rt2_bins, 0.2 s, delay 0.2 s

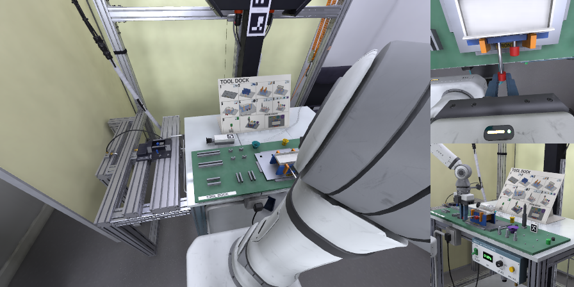R 245 -228 67, 0 0 -100, 0 -100 0, 16. Camera 4 137 562, 71 -12 -69, -16 -99 0

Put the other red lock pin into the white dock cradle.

0 137 128 128 128 128 128 254
